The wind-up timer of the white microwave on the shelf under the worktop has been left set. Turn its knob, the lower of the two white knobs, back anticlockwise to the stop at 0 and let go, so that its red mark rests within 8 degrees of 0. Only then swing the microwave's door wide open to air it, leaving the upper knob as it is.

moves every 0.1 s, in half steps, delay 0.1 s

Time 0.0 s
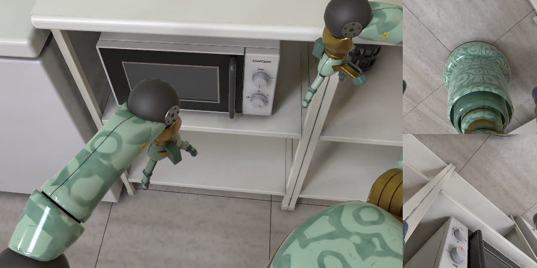C556 R551644368500600500421500438083t500451596i500549597e611621361 L481644329500600500579500562083t500550596i500451597e449612276

R501498498 L501498498
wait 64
R492508494497502507500t500508500i500488500
R480520491493506516500t500512500e499518506
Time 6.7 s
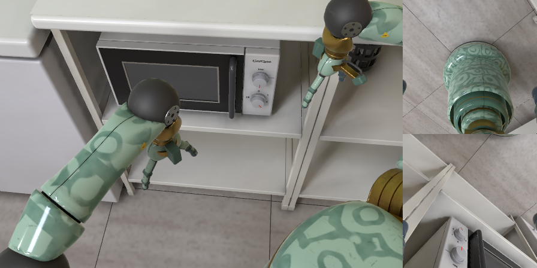C556 R551644368500600500421500438083t500451596i500549597e611621361 L481644329500600500579500562083t500550596i500451597e449612276

R465536486488512527500t500511499i500490499e506530507
R450552484484518539500t500509499i500492499
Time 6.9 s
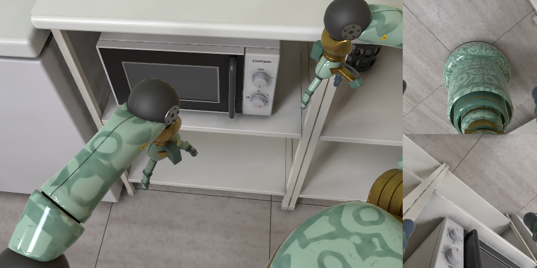C556 R549647367494600497420494440071t500458597i500540598e611623361 L481644329500600500579500562083t500550596i500451597e449612276

R438566483479522550500t500507500i500496500
R431578486476526557500t500503500i500498500
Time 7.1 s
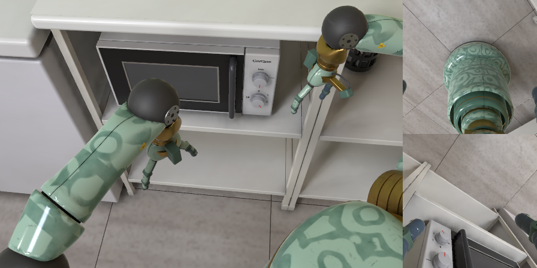C556 R543652366480598492418479446061t500464596i500536597e612627362 L481644329500600500579500562083t500550596i500451597e449612276

R431584493476530557500t500507501i500481498
R435586499474532556500t500498500i500498500
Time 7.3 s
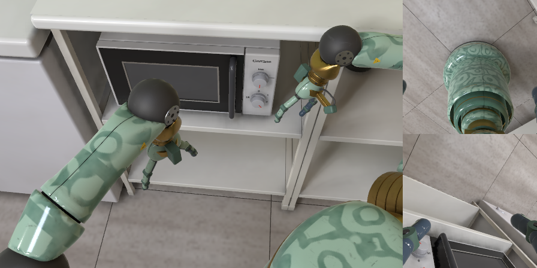C556 R533663364454588486422452460054t500467596i500533597e616635361 L481644329500600500579500562083t500550596i500451597e449612276

R441586508470534552500t500501500i500499500
R450586519467536549500t500499499i500507500
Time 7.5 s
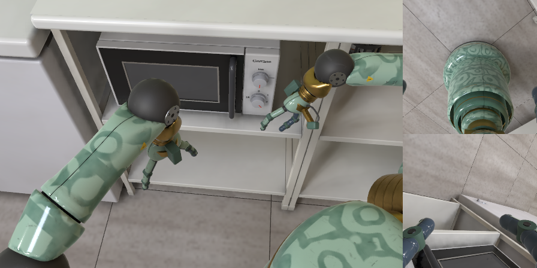C556 R526672365435575484429434475046t500468597i500526597e616639361 L481644329500600500579500562083t500550596i500451597e449612276

R460582530465540543500i500504500
R472574538464544536500
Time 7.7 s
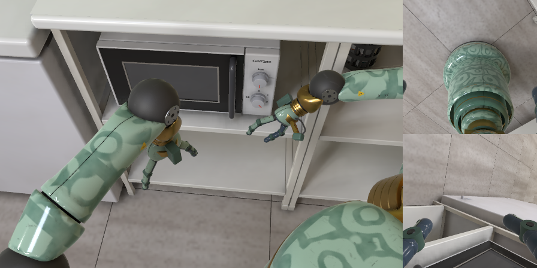C556 R521682367422560485440420494050t500469596i500529597e614641362 L481644329500600500579500562083t500550596i500451597e449612276

R484554535470540526500
R493536530479534517500
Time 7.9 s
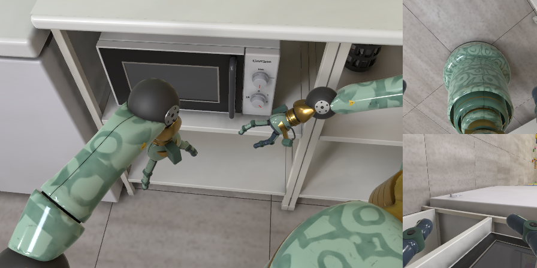C556 R518688371415551489448415510051t500469596i500531597e613643363 L481644329500600500579500562083t500550596i500451597e449612276

R497526525483528514500
R498524523483528514500
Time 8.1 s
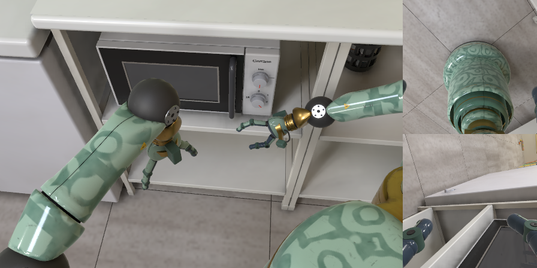C556 R517692375410543498458413526051t500469596i500531597e613649363 L481644329500600500579500562083t500550596i500451597e449612275

R502522521485530513500
R503520521486530511500
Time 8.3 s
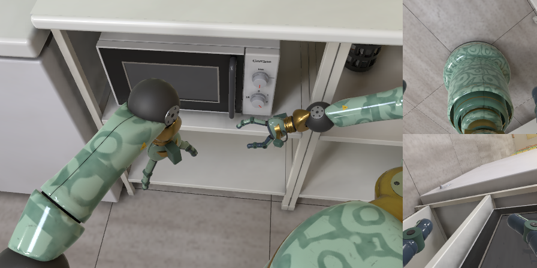C556 R517694377408539503464413533051t500469596i500531597e613651362 L481644329500600500579500562083t500550596i500451597e449612275

R503518521486530511500
R503518521487536514500
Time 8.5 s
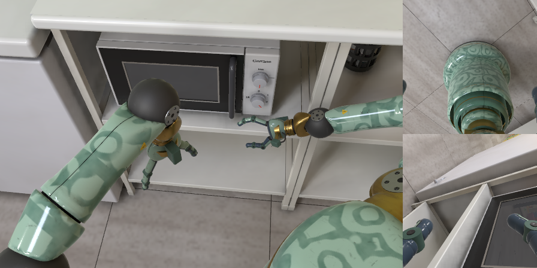C556 R518697380407536512472413541051t500469596i500531597e614656361 L481644329500600500579500562083t500550596i500451597e449612275

R506518525488546517500e506574463
R511518529487554518500
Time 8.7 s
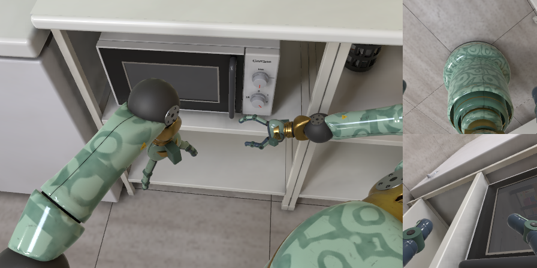C556 R518699384408531526485415550051t500469596i500531597e615666356 L481644329500600500579500562083t500550596i500451597e449612275

R514518528489560519500
R512514527493564521500 L499500497
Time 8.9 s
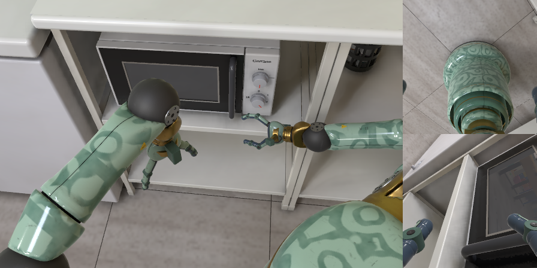C556 R519701386412528538498416555051t500469596i500531597e615670353 L481644329500600500579500562083t500550596i500451597e449612275

R511510525497566521500
R511508520502568519500e451590443
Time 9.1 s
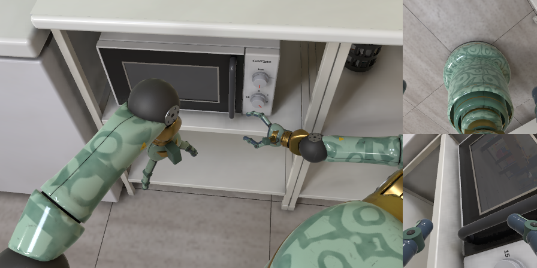C556 R520703390421523558517419556051t500469596i500531597e613679348 L481644329500600500579500562083t500550596i500451597e449612275

R508508517506568516500e435586444
R506506516509568513500e420578444
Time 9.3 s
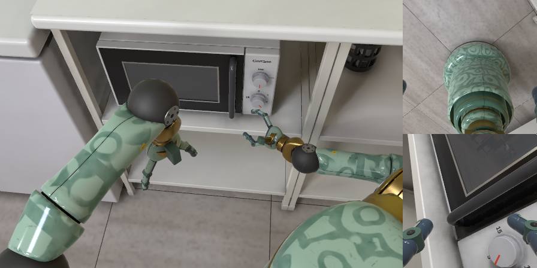C556 R522704393442516580541421546052t500469596i500531597e605694338 L481644329500600500579500562083t500550596i500451597e449612275

R507504514510568511500e410568448
R505502513512566508500e403552458
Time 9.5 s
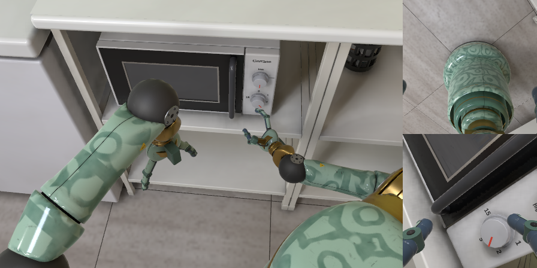C556 R523705396463511592554422531052t500469596i500531597e596701332 L481644329500600500579500562083t500550596i500451597e449612275

R504502511513560506500e406536470
R501500507512552503500e415522483
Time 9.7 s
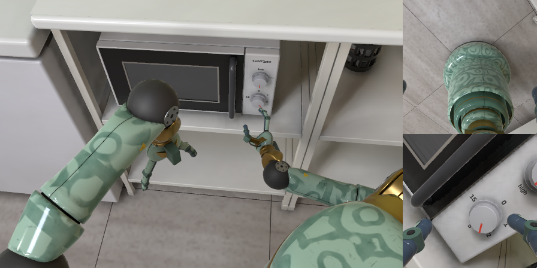C556 R524705397481507598560422517052t500469596i500531597e590704330 L481644329500600500579500562083t500550596i500451597e449612275

R501498503508538502500
R502498501506524501500
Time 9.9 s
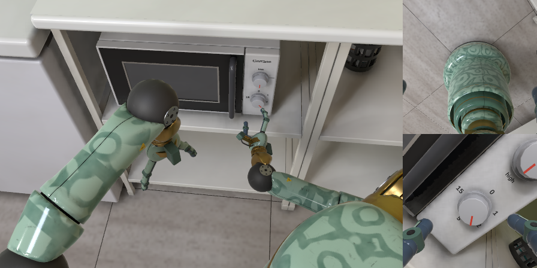C556 R524705398501503600563422501052t500469596i500531597e581706328 L481644329500600500579500562083t500550596i500451597e449612275

R502498501504512500500
hold
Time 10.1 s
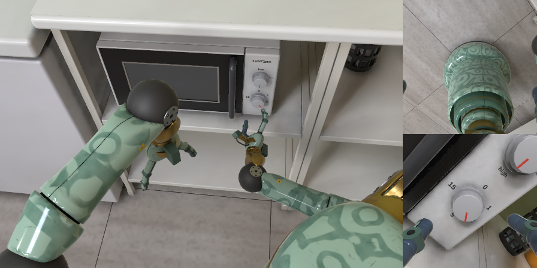C556 R525705398511500599563423493052t500469596i500531597e577707328 L481644329500600500579500562083t500550596i500451597e449612275

hold
hold
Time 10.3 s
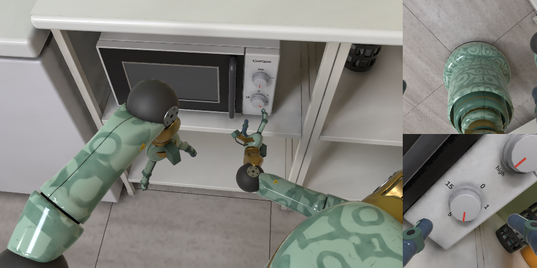C556 R525705398512499599563423492052t500469596i500531597e576707328 L481644328500600500579500562083t500550596i500451597e449612275

hold
R503498499
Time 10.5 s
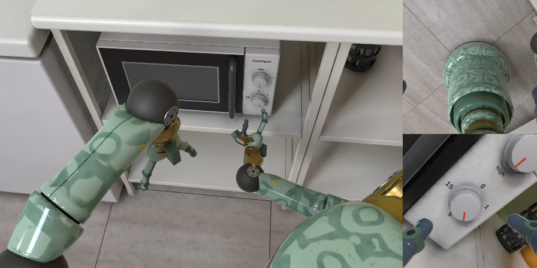C556 R525705398512500599563423492052t500469596i500531597e576707328 L481644328500600500579500562083t500550596i500451597e449612275

hold
hold
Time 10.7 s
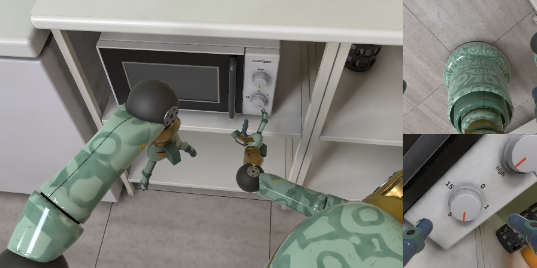C556 R525705398512500599563423492052t500469596i500531597e576707328 L481644328500600500579500562083t500550596i500451597e449612275

hold
hold
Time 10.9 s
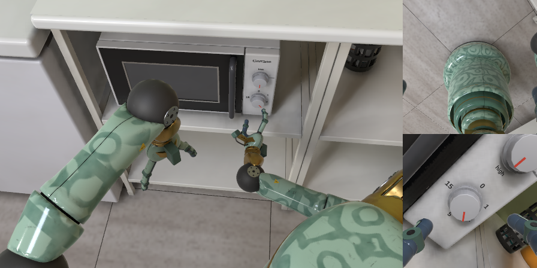C556 R525705398512500599563423492052t500469596i500531597e576707328 L481644329500600500579500562083t500550596i500451597e449612275

hold
hold
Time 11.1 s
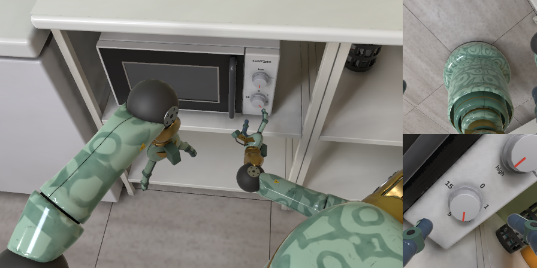C556 R525705398512500599563423492052t500469596i500531597e576707328 L481644329500600500579500562083t500550596i500451597e449612275

hold
hold
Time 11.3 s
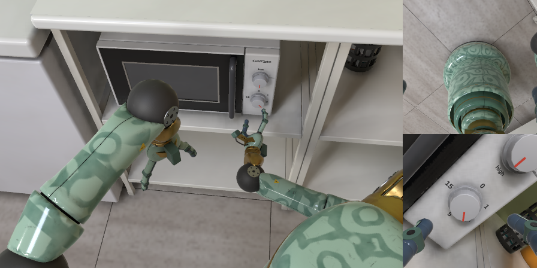C556 R525705398512500599563423492052t500469596i500531597e576707328 L481644329500600500579500562083t500550596i500451597e449612275

hold
hold
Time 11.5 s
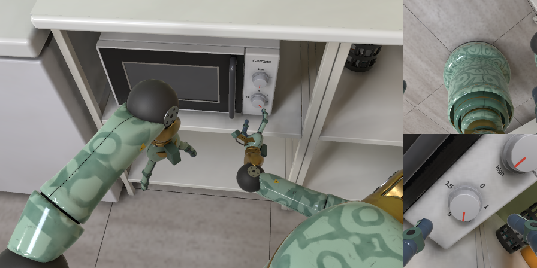C556 R525705398512500599563423492052t500469596i500531597e576707328 L481644329500600500579500562083t500550596i500451597e449612275

hold
hold
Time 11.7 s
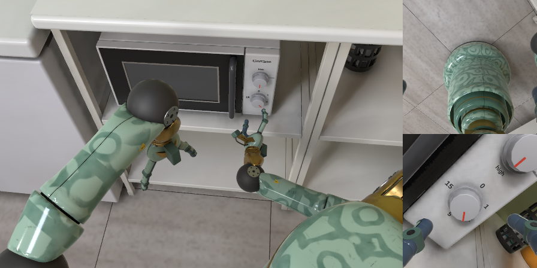C556 R525705398512500599563423492052t500469596i500531597e577707328 L481644329500600500579500562083t500550596i500451597e449612275

hold
hold
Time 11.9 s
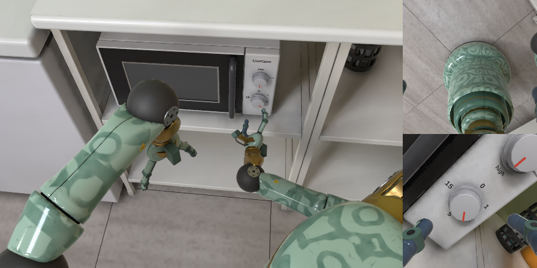C556 R525705398512500599563423492052t500469596i500531597e577707328 L481644329500600500579500562083t500550596i500451597e449612275

hold
hold
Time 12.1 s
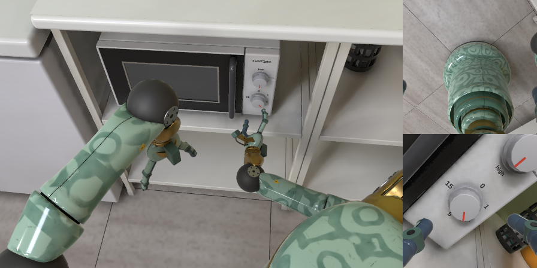C556 R525705398512500599563423492052t500469596i500531597e576707328 L481644329500600500579500562083t500550596i500451597e449612275

hold
hold
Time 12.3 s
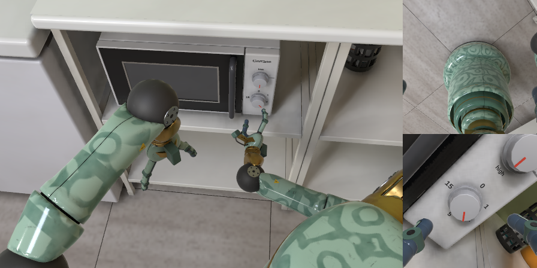C556 R525705398512500599563423492052t500469596i500531597e576707328 L481644329500600500579500562083t500550596i500451597e449612275

hold
hold
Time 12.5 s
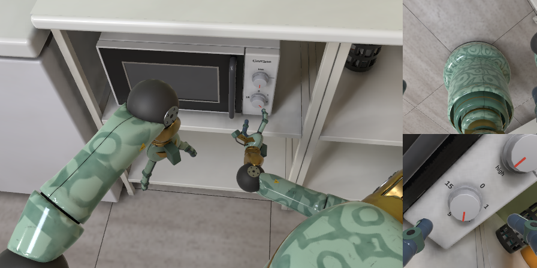C556 R525705398512500599563423492052t500469596i500531597e576707328 L481644329500600500579500562083t500550596i500451597e449612275

hold
hold
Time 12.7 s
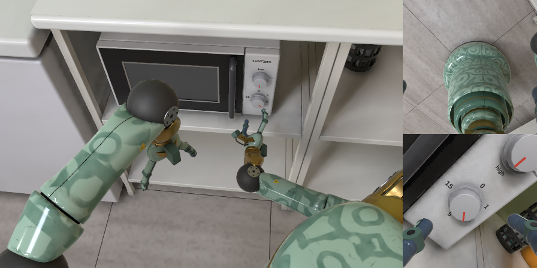C556 R525705398512500599563423492052t500469596i500531597e576707328 L481644329500600500579500562083t500550596i500451597e449612275

hold
hold
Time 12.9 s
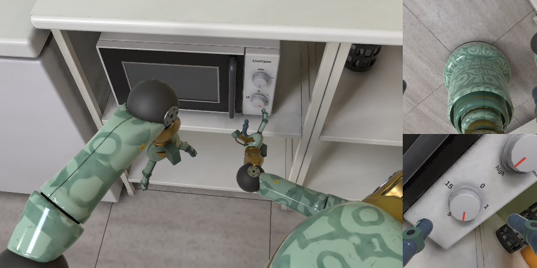C556 R525705398512500599563423492052t500469596i500531597e576707328 L481644329500600500579500562083t500550596i500451597e449612275

hold
hold
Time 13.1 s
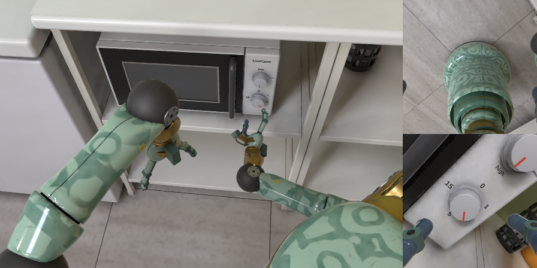C556 R525705398512500599563423492052t500469596i500531597e576707328 L481644329500600500579500562083t500550596i500451597e449612275

hold
hold
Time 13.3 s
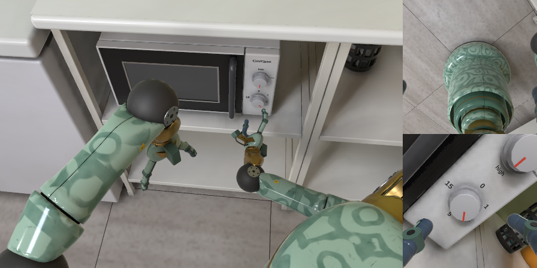C556 R525705398512500599563423492052t500469596i500531597e576707328 L481644329500600500579500562083t500550596i500451597e449612275

hold
hold
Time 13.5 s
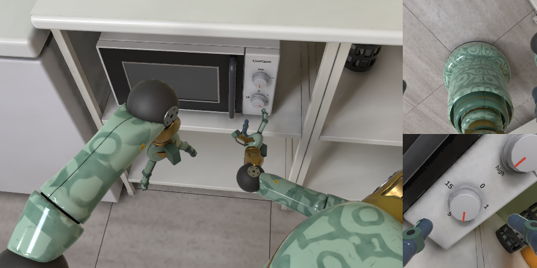C556 R525705398512500599563423492052t500469596i500531597e576707328 L481644329500600500579500562083t500550596i500451597e449612275

hold
hold
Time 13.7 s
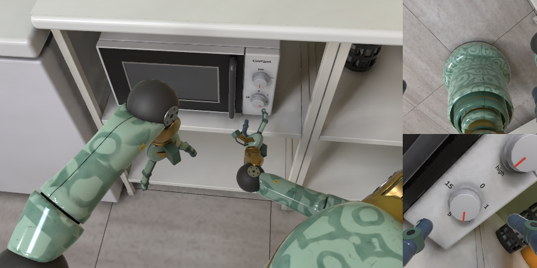C556 R525705398512500599563423492052t500469596i500531597e576707328 L481644329500600500579500562083t500550596i500451597e449612275

hold
hold
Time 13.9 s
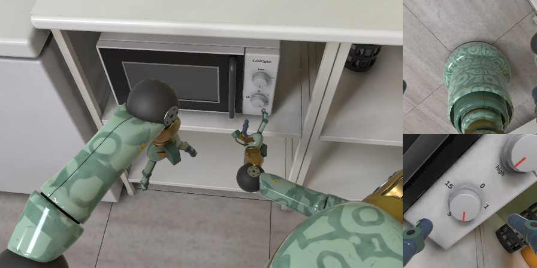C556 R525705398512500599563423492052t500469596i500531597e576707328 L481644329500600500579500562083t500550596i500451597e449612275

hold
R506500511t500505501i500495500
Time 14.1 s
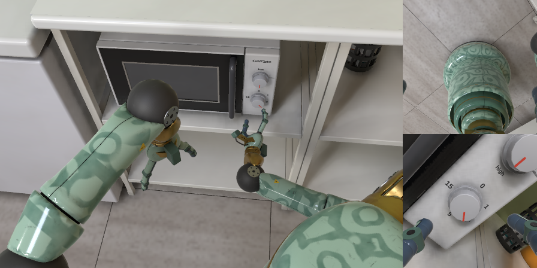C556 R525705398512500599563423492052t500469596i500531597e576707328 L481644329500600500579500562083t500550596i500451597e449612275

R509504524
R511508534t500505500i500495500
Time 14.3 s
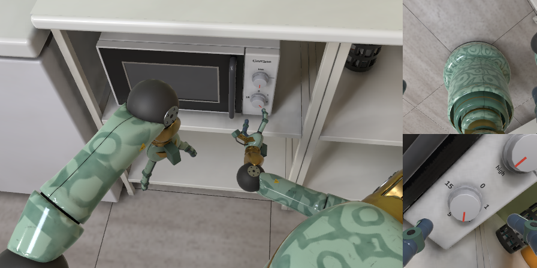C556 R525705399512500599563423492050t500470596i500530597e577707328 L481644328500600500579500562083t500550596i500451597e449612275

R510510540t500504500i500495500
R511510543497500501500t500505500i500495500
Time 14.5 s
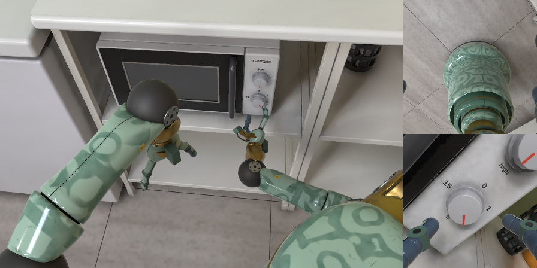C556 R526706403512499599563423492043t500473597i500527597e577706330 L481644329500600500579500562083t500550596i500451597e449612275

R510508542t500505500i500495500
R507504534t500505500i500495500
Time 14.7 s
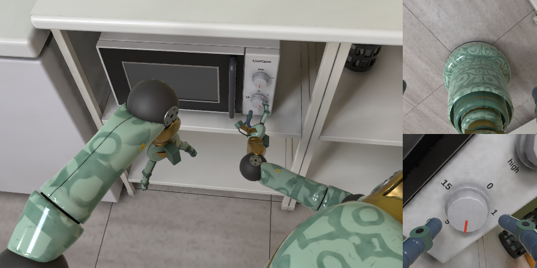C556 R528708409512501599563423493036t500477597i500523597e576705333 L481644329500600500579500562083t500550596i500451597e449612275

R505500522t500505500i500495500
Rt500501500i500497500
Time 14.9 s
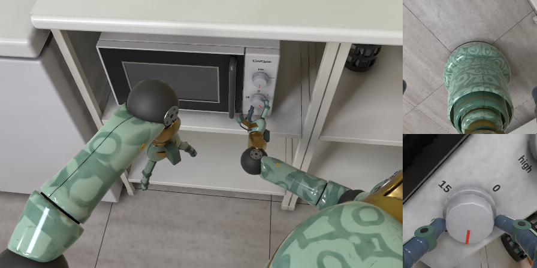C556 R528708412512501599563423493032t500479597i500522597e576704335 L481644329500600500579500562083t500550596i500451597e449612275

R503498503501500498500t500507498i500490498
R503498503499500488500t500514495i500481494
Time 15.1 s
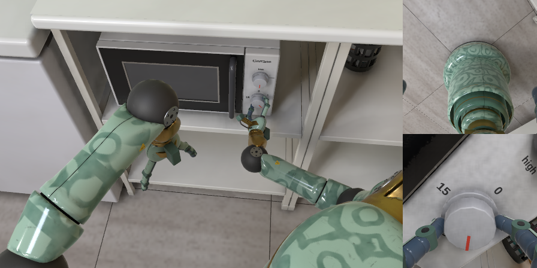C556 R528708412512501599563423493032t500478597i500521597e576704335 L481644328500600500579500562083t500550596i500451597e449612275

R501498503497500472500t500519493i500475490
R501498503495500449500i500475490
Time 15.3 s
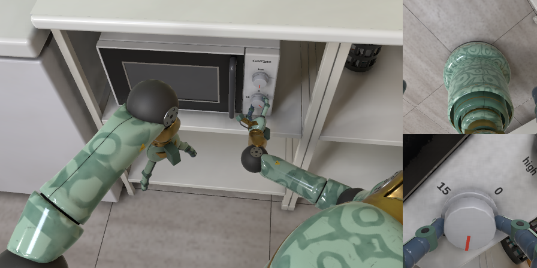C556 R528708412512501599560421493030t500479596i500520596e576704335 L481644328500600500579500562083t500550596i500451597e449612275

R503498503493500429500
R503498503489500414500t500517494e509488524
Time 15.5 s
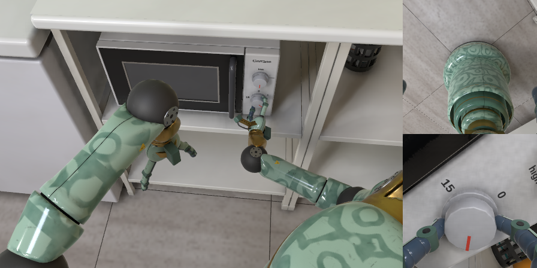C556 R528708412512500599546411494029t500480596i500520596e576704336 L481644328500600500579500562083t500550596i500451597e449612275

R503498503488500406500
R503498503488498402500 L503498499
